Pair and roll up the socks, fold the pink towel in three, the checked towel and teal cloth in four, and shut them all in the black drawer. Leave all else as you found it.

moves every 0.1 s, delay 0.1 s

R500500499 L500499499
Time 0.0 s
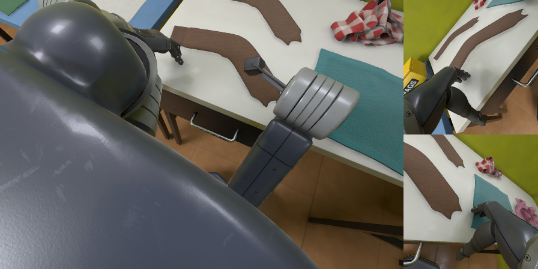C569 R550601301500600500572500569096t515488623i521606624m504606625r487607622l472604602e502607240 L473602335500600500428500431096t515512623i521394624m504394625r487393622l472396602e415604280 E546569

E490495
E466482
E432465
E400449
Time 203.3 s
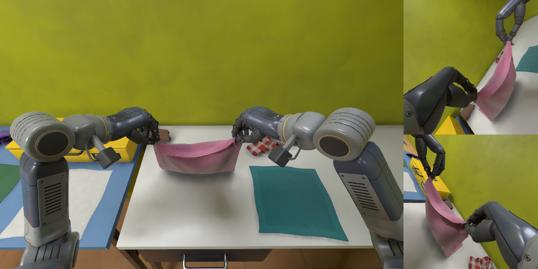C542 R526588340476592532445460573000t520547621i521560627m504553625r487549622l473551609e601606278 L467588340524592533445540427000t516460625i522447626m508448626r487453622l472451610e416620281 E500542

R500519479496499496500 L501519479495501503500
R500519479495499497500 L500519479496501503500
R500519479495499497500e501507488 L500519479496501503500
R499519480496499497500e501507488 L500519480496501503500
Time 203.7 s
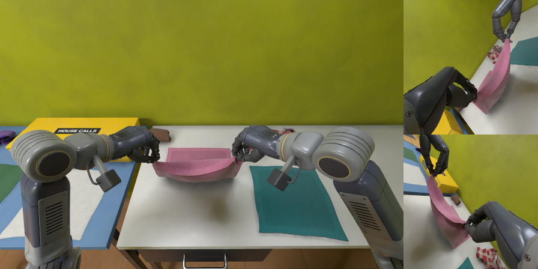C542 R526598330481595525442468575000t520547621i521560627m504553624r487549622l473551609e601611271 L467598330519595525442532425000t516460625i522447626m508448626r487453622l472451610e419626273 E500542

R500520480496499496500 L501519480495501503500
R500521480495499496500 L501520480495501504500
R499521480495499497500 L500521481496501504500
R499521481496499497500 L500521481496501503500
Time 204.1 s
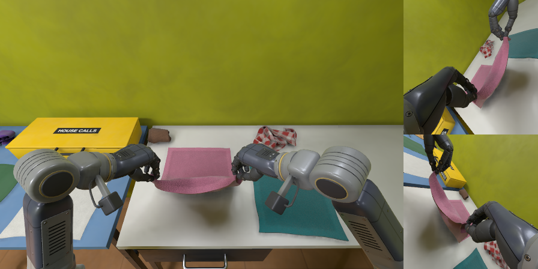C542 R526606323485597519440476576000t520547621i521560627m504553624r487549622l473551609e601614267 L467606323515597520440525424000t516460625i522447626m508448626r487453622l472451610e421630267 E500542

R499521481496499496500 L500521480496501503500
R499521481496499496500 L501522481495501504500
R500522482496499497500 L501523482495501504500
R500522482495499497500e495509478 L500522482496501503500
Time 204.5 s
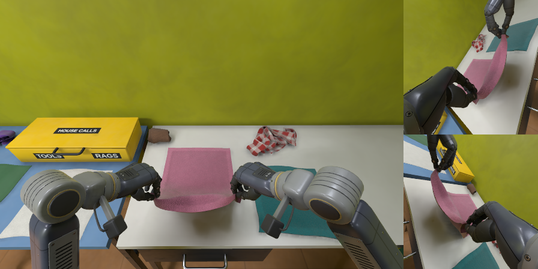C542 R526615315490599514438483576000t520547621i521560627m504553624r487549622l473551609e598620259 L467616315510599513438516424000t516460625i522447626m508448626r487453622l472451610e428635256 E500542

R500521484496499497500e497506481 L500520484496501503500
R499518486497499497500e496506483 L501518486497501503500
R499513490498500498500e497504488 L500513490498500502500
R500508493498500499500e498502493 L500508493498500501500
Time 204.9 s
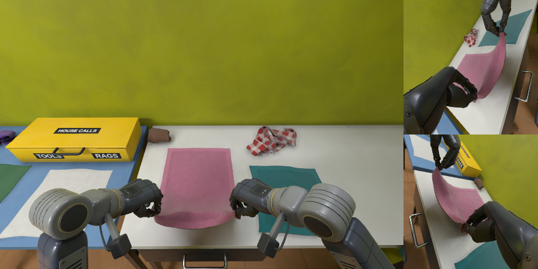C542 R526625308494599508436490576000t520547621i521560627m504553624r487549622l473551609e595624249 L467625308506600508436510424000t516460625i522447626m508448626r487453622l472451610e441639242 E500542

Re499501497
hold
R499500499 L499500499
hold
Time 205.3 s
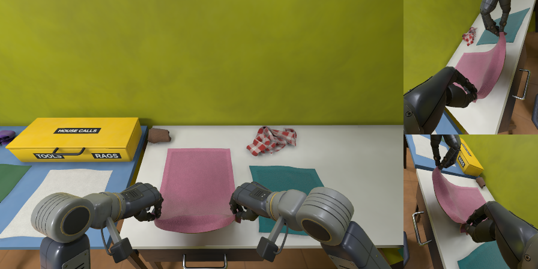C542 R526626307494600507436491576000t520547621i521560627m504553624r487549622l473551609e595625248 L467626307506600506436509424000t516460625i522447626m508448626r487453622l472451610e442639241 E500542

hold
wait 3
L499500500
hold
hold
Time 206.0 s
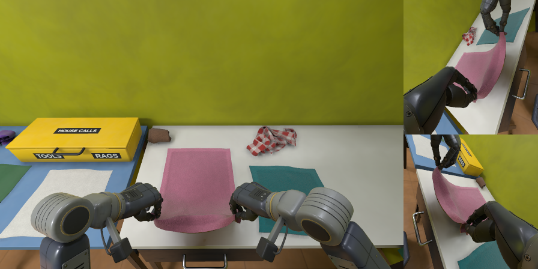C542 R526626307494600507436491576000t520547621i521560627m504553624r487549622l473551609e595625248 L466626307506600506436509424000t516460625i522447626m508448626r487453622l472451610e442639241 E500542

hold
E500502
E500519
E500545
E500569
E500574
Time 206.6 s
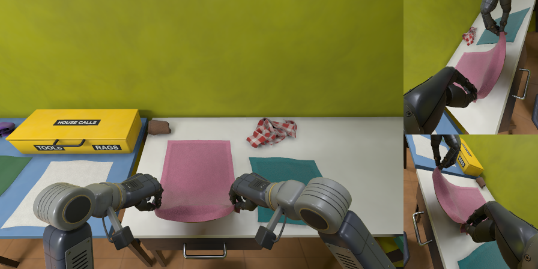C548 R526624308494600507436491576000t520547621i521560627m504553624r487549622l473551609e595622249 L466624308506600506436509424000t516460625i522447626m508448626r487453622l472451610e442636243 E500548

E500557
hold
hold
hold
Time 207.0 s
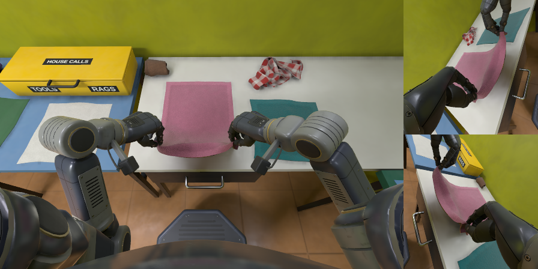C561 R526620311494600507436491576000t520547621i521560627m504553624r487549622l473551609e595618252 L466620311506600506436509424000t516460625i522447626m508448626r487453622l472451610e442632245 E500561

hold
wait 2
R500496499501500500500 L500497498501500500500
R500493499502500501500 L500493498502500499500
R500488498502500502500 L499488498503500498500
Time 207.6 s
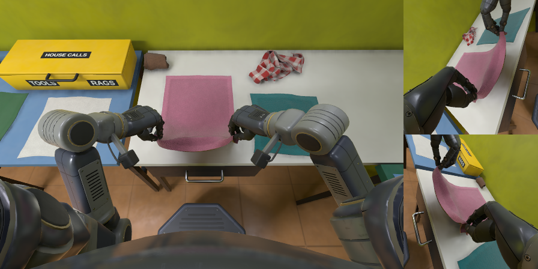C562 R526618311494600508436490576000t520547621i521560627m504553624r487549622l473551609e595618252 L467619311506600507436509424000t516460625i522447626m508448626r487453622l472451610e441632246 E500562

R501484497503500503500 L499484498503500497500
R500483497504500503500 L499483498504500496500
R500483498504500503500 L499483498504500496500
R500483498504500503500 L499483497504500497500
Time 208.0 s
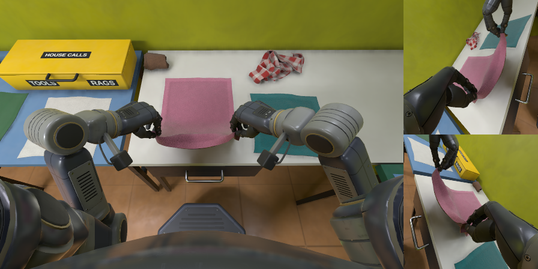C562 R526612311489599513437484576000t520547621i521560627m504553624r487549622l473551609e596618253 L467612311511599513437517425000t516460625i522447626m508448626r487453622l472451610e438632250 E500562

R501484498504500503500 L499483497504500497500
R500485497503500503500 L499485498503500497500
R500487498503500503500 L499487499503500497500
R500491499 L500490499
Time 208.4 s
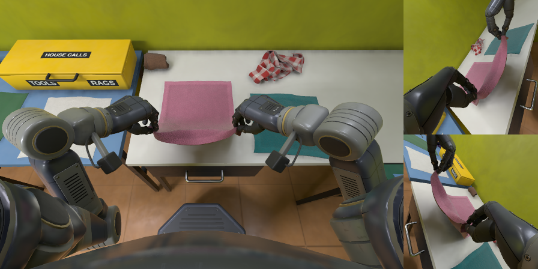C562 R526606311485597517438477575000t520547621i521560627m504553624r487549622l473551609e596617254 L466606311514597517437523425000t516460625i522447626m508448626r487453622l472451610e434631253 E500562

L500493498501500499500
R500498499
hold
hold
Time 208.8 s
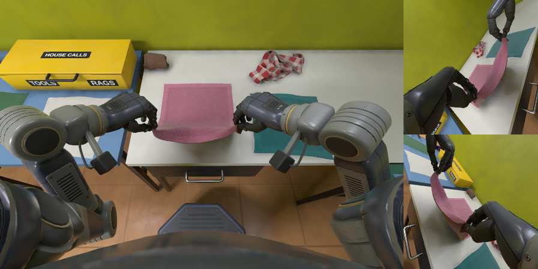C562 R526603311484597519438475575000t520547621i521560627m504553624r487549622l473551609e597616255 L466603311516597519438525426000t516460625i522447626m508448626r487453622l472451610e432630255 E500562

hold
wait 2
R499505499499500499500 L500504499499499501500
R499511499497500498500 L500510499497499502500
R499517499494500497500 L500517499494498503500
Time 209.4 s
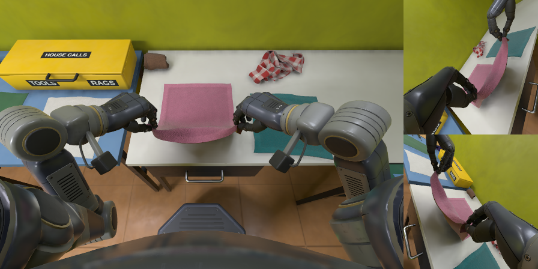C562 R526604311485597518438476575000t520547621i521560627m504553624r487549622l473551609e597617255 L466604311516597519438525425000t516460625i522447626m508448626r487453622l472451610e432630255 E500562

R498521499492501496500 L499522499492496504500
R497522500492501495500 L499523500491496505500
R498522500492501494500e502497509 L499521500491496505500
R498520500491501494500 L499519500491496505500
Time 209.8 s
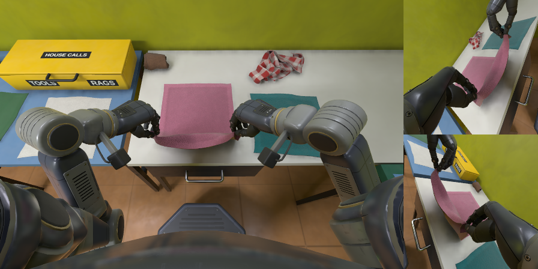C562 R525613311490599508438488577000t520547621i521560627m504553624r487549622l473551609e595617256 L466613310509599508441512421000t516460625i522447626m508448626r487453622l472451610e437632251 E500562

R498517500491501495500 L499517500491496505500
R499514500491501496500 L500515501491496505500e491498507
R499512501491501496500 L500513501490495504500
R499511503488502496500 L499510503488495503500
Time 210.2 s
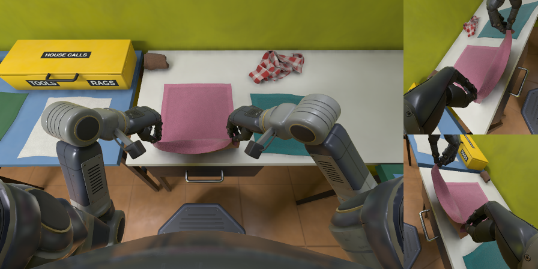C562 R525622310499600492439505579000t520547621i521560627m504553624r487549622l473551609e596615263 L466621310501600493446494416000t516460625i522447626m508448626r487453622l472451610e435631253 E500562

R499509506486502498500 L500508506486496502500
R500507511485503499500 L500507511486496502500e474488532
R500506513485503499500 L500506513486495502500e469484533
R500506515486503499500 L499506515485495502500e472481532
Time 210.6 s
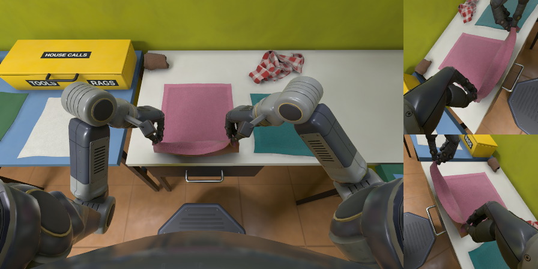C562 R525626313501596471442524578000t520547621i521560627m504553624r487549622l473551609e594612274 L466625313498596472452475416000t516460625i522447626m508448626r487453622l472451610e424626266 E500562

R500506516486503499500 L499506516485495501500e479481531
R501506517485503499500 L499506517485495501500e485482528
R501507517485503499500 L499507517485495501500e490483527
R500508517486503499500 L500508517486495502500e493483525
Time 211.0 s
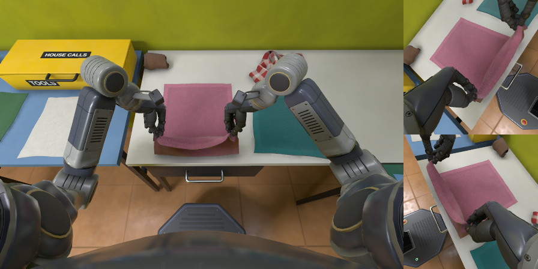C562 R525628320501587450446542573000t520547621i521560627m504552624r487549622l473551609e592608283 L465628320499587450459454421000t516460625i522447626m508448626r487453622l472451610e417618279 E500562

R500509516486502499500 L500509516486496503500e496484524
R501510517485501499500 L500510517486497503500e497482524
R501512517485501499500 L499512517485497503500e497479524
R500513518486501499500 L499513518485496503500e498478525
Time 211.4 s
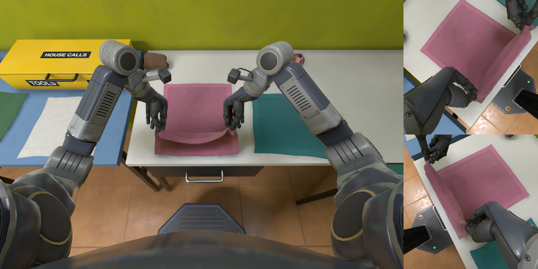C562 R525632327500573432448559562000t520547621i521560627m504552624r487549622l473551609e588603292 L465632327499573432466436431000t516459625i522447626m508448626r487453622l472451610e415610289 E500562

R500514518486501499500 L499514518486496503500e500478525
R501515517486501499500 L500514517486497503500e504477525
R501515515486501499500 L500514515487497503500e509478524
R500515514489501499500 L499515514490498502500e512484519
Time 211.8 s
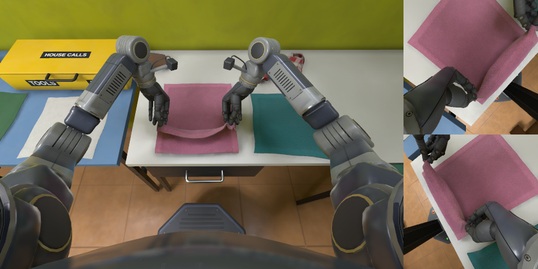C562 R526638334500556417450572548000t520547621i521560627m504552624r487549622l473551609e580599301 L465637334499556417473420447000t516459625i522447626m508448626r487453622l472451610e417600299 E500562

R500515512492501499500 L499515513492499501500
R501514510494500500500 L500514510493500500500
R501513508495500500500 L500512508495500500500
R500509506497500500500 L500509506497500500500
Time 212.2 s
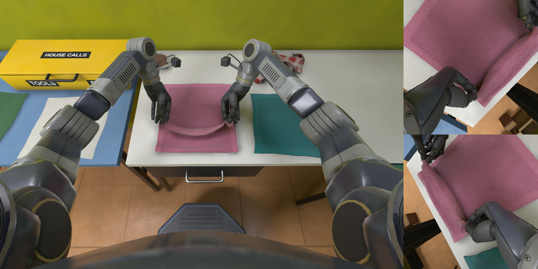C562 R526644339500546411450577540000t520547621i521560627m504552624r487549622l473551609e574596305 L465643339500546411474414456000t516459625i522447626m508448626r487453622l472451610e422597304 E500562

R500506503498500500500 L500506503498500500500
R500503501
L500500499
hold
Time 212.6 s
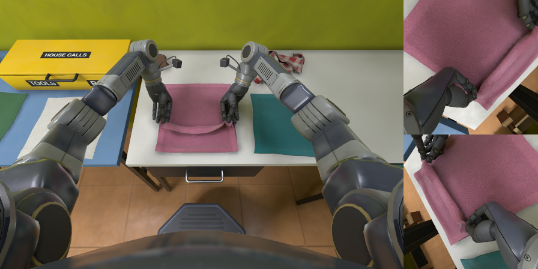C562 R525647341500542409450579537000t520547621i521560627m504552624r487549622l473551609e569594308 L465646341500542409474412459000t516459625i522447626m508448626r487453622l472451610e426596306 E500562

hold
R500498499501500500500t501530482 L500499499501500500500t505459476
R500498499502500500500t500521489i499479491m501496498r500504500l499504501 L500498499502500500500t503469483i497519491m497509495r500496500l500496500
R501498499503500500500t497500498i500493496m500506500r500511501l499510501 L500498499503500500500t500491495i498500498m497498498r500489500l499489501
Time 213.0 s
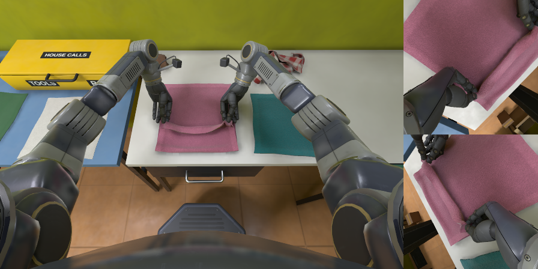C562 R525646341500543410450578538000t520547621i521560627m504552624r487549622l473551609e570595308 L465646341500543410474413458000t516459625i522447626m508448626r487453622l472451610e425596306 E500562

R501498499503500500500t495483502i500504498m500513501r500515501l500517500 L500498499503500500500t499510500i499489499m498488500r500486500l500483500
R500498499503500500500t495478504i500505499m500514502r501509499 L500498499503500500500t500515500i500485499m499486500r500484501l500487500
R500498499503500500500t495478504i500506500m500512502r500508499 L500498499503500500500t500517501i500488499m499487500r500490500l501494499
R500498499503500500500t499491502i500504500m500508501 L500498499503500500500t500508501i500496500m499495500l501495499
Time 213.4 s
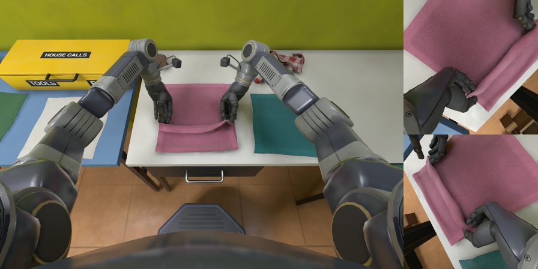C562 R526646342500548412450576541023t515528624i521566626m504566625r488563621l472568609e572596306 L465645342500548412474415454024t515472624i521432625m504433625r487435622l472434610e423597305 E500562

R500498499502500500500t500499500l500501500 L500498499503500500500t500501500m500500501
L500498499i500502500m500502500
R500499499501500500500i500499500m500498500
Rt500501500m500496500
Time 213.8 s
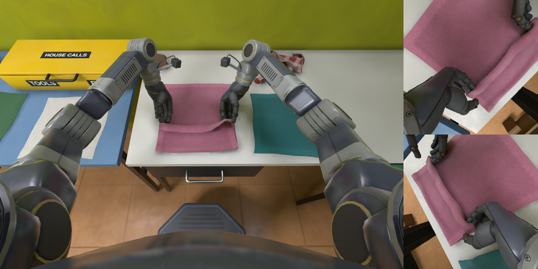C562 R526646342500550413450575543027t515526624i521568625m504570626r487566621l472569609e573596306 L465645342500550413474416452024t515473624i521433625m504434625r487434622l473431609e422597304 E500562

Rt501505499m500499499r500497500l500497500
Rt500501500i500499500m500498500r500501500l501500500
R500499498m500499500r500501500l500501500
hold
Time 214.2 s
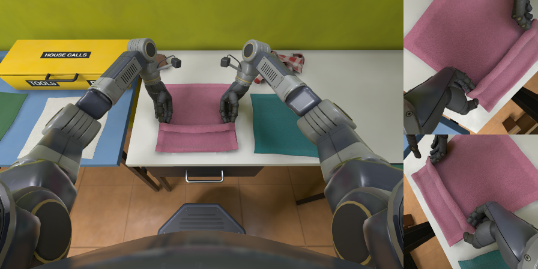C562 R525646342500550413450575543023t515528624i521566625m504567625r487566621l473568609e573596306 L465645342500550413474416452024t515473624i521433625m504434625r487434622l473431609e422597304 E500562

Rt500499500
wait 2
R500498503502500500500 L500498502502500500500
R500497506505500500500 L500497506505500500500
R501495510509500500500 L499495511509500500500
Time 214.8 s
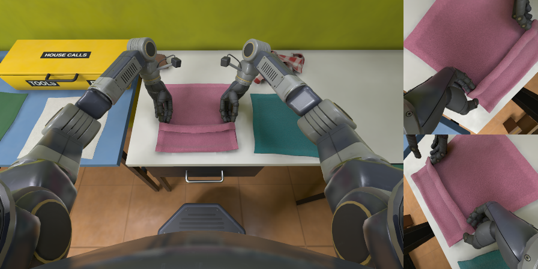C562 R525645343500553415450574546024t515527624i521566625m504567625r487567621l472569609e574596306 L465644343500553415474418449024t515473624i521433625m504434625r487433622l473431609e422597304 E500562

R501493513511500500500 L499493513511500500500
R501492513512500500500 L499492513512500500500
R501492511513500500500 L498492511513501500500
R502492509514499500500e512498496 L498492510514502499500
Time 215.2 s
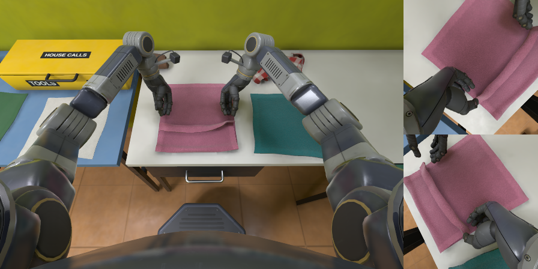C562 R526643349500565424451566557024t515527624i521566625m504567625r487567621l472569609e576595305 L465642349500565424474427437024t515473624i521433625m504434625r487433622l473431609e420596304 E500562

R502492508514499500500 L498492508514503498500
R502491507514499501500 L498491507514503498500e487501493
R502491507514499501500 L498491507514504498500
R502490506514499501500 L498490506515504497500
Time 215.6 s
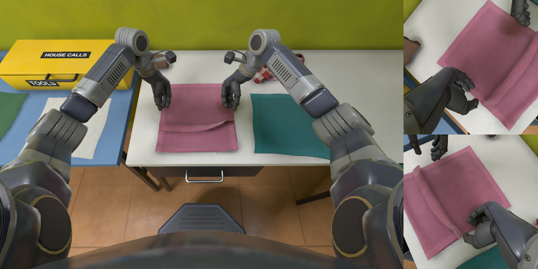C562 R527639354501581442449550570024t515527624i521566625m504567625r487567621l472569609e583596302 L464639354498582442468445423024t515473624i521433625m504434625r487433622l473431609e413597300 E500562

R503489505514499501500 L497490505515504497500
R503489504514500500500 L496489504514504498500
R503490504514500500500 L497489503514503498500
R503491502513499501500 L497491502513503498500
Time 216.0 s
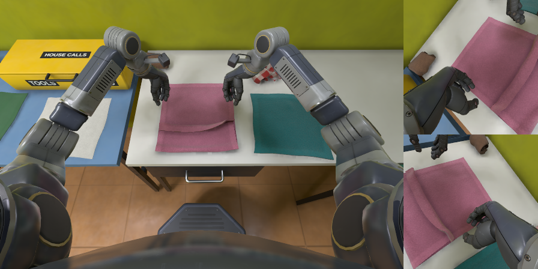C562 R528635357501592461448534579024t515527624i521566625m504567625r487567621l472569609e588598297 L462635357499592462461464415024t515473624i521433625m504434625r487433622l473431609e409600294 E500562

R503491501511499501500e510502491 L497492501511503498500
R503493500508500500500 L498494500507502499500
R502496500505500500500 L499495500505501499500
hold
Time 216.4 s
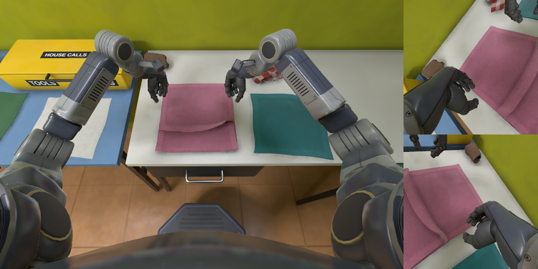C562 R529633359500596472448524582024t515527624i521566625m504567625r487567621l472569609e591599294 L461632359500596473458475413024t515473624i521433625m504434625r487433622l473431609e407602291 E500562

R500499499
L500500499
hold
R500499498501500500500t500495500i500504500m500504500r500504500l500504500 L500499498t500505500i500495500m500495500r500495500l500495500
R497499496503500500500t500487500i500513500m500512500r500513500l501512500 L501499496502500500500t500513500i500487500m500486500r500488500l500487500
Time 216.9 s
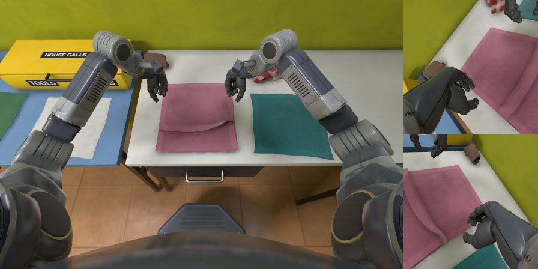C562 R529633358500596474447522582026t515526624i521567625m504567625r487568621l472570609e591599293 L461632359500597474458476412026t515474624i521432625m504433625r487432622l473430609e407603290 E500562

R493500494504501501500t500480500i500520500m500520500r500520500l500520500 L503500493505500499500t500521500i500479500m500482500r500481500l500480500
R489500491507502502500t500482500i500518500m500518500r500518500l501515500 L505500488507500498500t500518500i500483500m500483500l500484499
R487500488509502503500 L506500485509500498500r500489500
R486500487510502503500l500503499 L507500485511500498500t500504500e498515476
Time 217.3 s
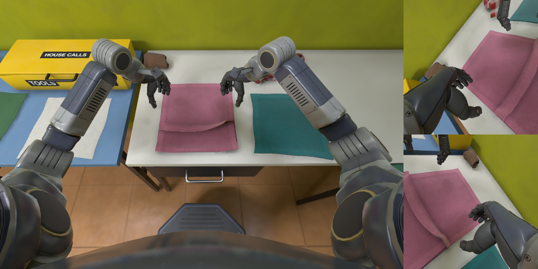C562 R526633356498598482449515585065t515507625i521587625m504587625r487588621l473589609e591602290 L463632355502598482458484411066t515494624i521412625m504413625r487414622l472410609e406606286 E500562

R486500488511503503500 L506501485511500497500
R486501488511503503500 L506501486510500497500
R487501488510502503500 L506502486510499497500l499496499
R489501488510502503500 L505502487510499497500
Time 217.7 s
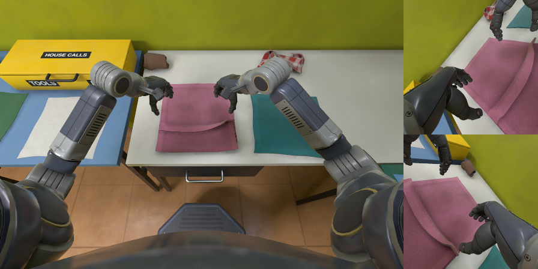C562 R519634352493600498452498588070t515504624i521589625m504589625r487590621l472591609e591610282 L466633350506600498458501409070t515496624i521411625m504411625r487411622l473412610e406614274 E500562

R491502488510502503500 L504502487510500497500
R492502488510502503500e495516476 L504503487510500498500
R492502489510503503500e493515474 L504504487511500498500
R494503489510503503500e490517470 L503504488511500497500
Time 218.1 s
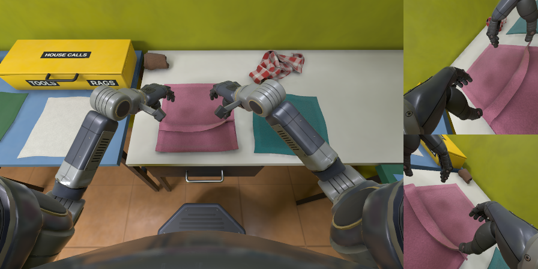C562 R515634348488598516456481588070t515504624i521589625m504589625r487590621l472591609e587619269 L468635345511598516459519411070t515496624i521411625m504411625r487411622l472408608e415625255 E500562

R495503489510502502500 L502504489510500497500e523512461
R497503489510502502500 L501503490510499498500e507503466
R498503490510502503500 L500503490510499498500e487493471
R499505491507502502500 L500507490506500498500e479490480
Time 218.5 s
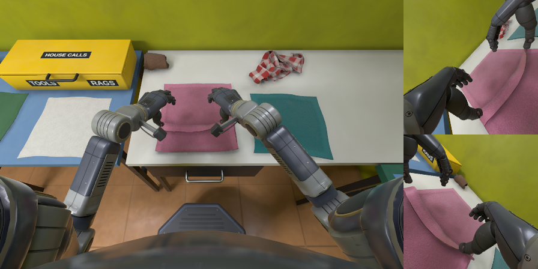C562 R513636344485594531460466585070t515504624i521589625m504589625r487590621l472591609e582625254 L469636342515594532461535415070t515496624i521411625m504411625r487411622l472408608e418626239 E500562

R499507491 L500510490e481490488
R500510492501500500500 L501512492e481490493
R501513492 L500514493500500500500e481489495
R501514493 L500514494e484491496
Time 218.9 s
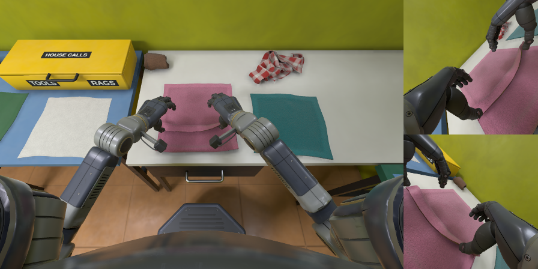C562 R513640341485593534461463584070t515504624i521589625m504589625r487590621l472591609e583625247 L469641339516593534461537416070t515496624i521411625m504411625r487411622l472408608e410622236 E500562

R500513494 L500512494e489493497
R500509495 L500509495e492495498
R500506496 L500506497e493496500
L500503499
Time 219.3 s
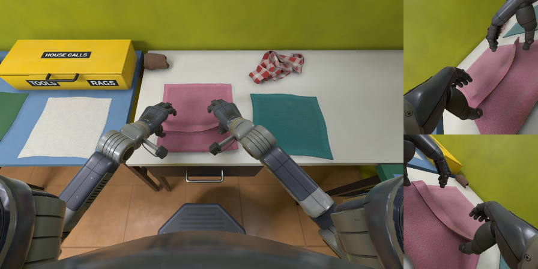C562 R513644339485593534461463584070t515504624i521589625m504589625r487590621l472591609e585625245 L469645337516593534461537416070t515496624i521411625m504411625r487411622l472408608e406619235 E500562

hold
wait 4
L501499499
hold
hold
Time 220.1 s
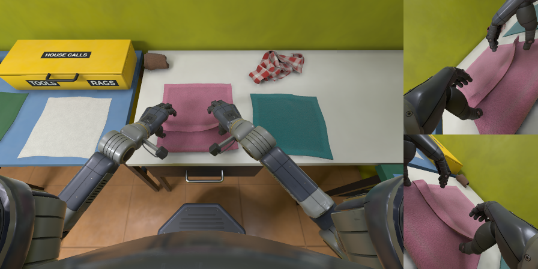C562 R513645339485593534461463584070t515504624i521589625m504589625r487590621l472591609e585625245 L469645337516593533461537416070t515496624i521411625m504411625r487411622l472408608e406619235 E500562

hold
R500502500 L500501499
R500504500 L500503500e495497503
R500505501 L500504502e493496506
R500505503 L500504503e494497507
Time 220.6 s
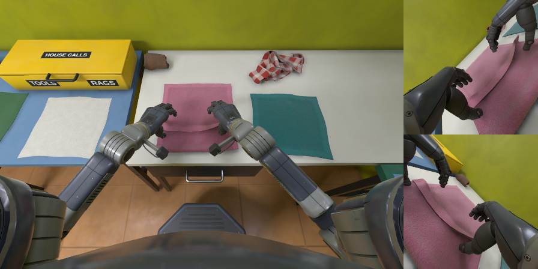C562 R513646339485593534461463584070t515504624i521589625m504589625r487590621l472591609e585625245 L469646337516593533461537416070t515496624i521411625m504411625r487411622l472408608e405619236 E500562

R500503504 L500503504e495498507
R501501505 L500501505e495498508
R500500506 L500500506
R500500506 L500500507
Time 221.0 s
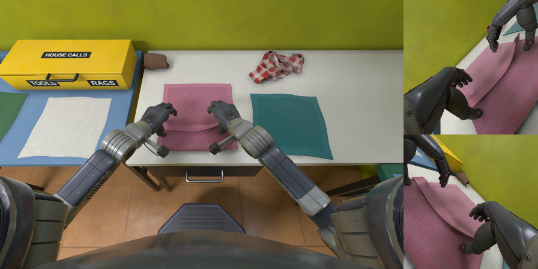C562 R513647342485593534461463584070t515504624i521589625m504589625r487590621l472591609e583625247 L469648340516593533461537416070t515496624i521411625m504411625r487411622l472408608e402618240 E500562

R500500506 L501500507
R500499506 L501499507
R500498506 L500499507
R500498506 L500498506
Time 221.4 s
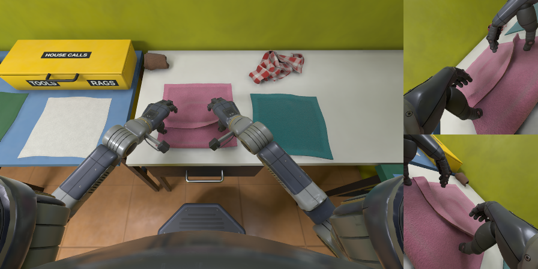C562 R513647345485593534461463584070t515504624i521589625m504589625r487590621l472591609e582626248 L469648343516593533461537416070t515496624i521411625m504411625r487411622l472408608e403618243 E500562

R500498505 L501496506501500500500
R499497504e494503503 L501494505
R499496504e494503503 L501494505
R499496504 L501495506
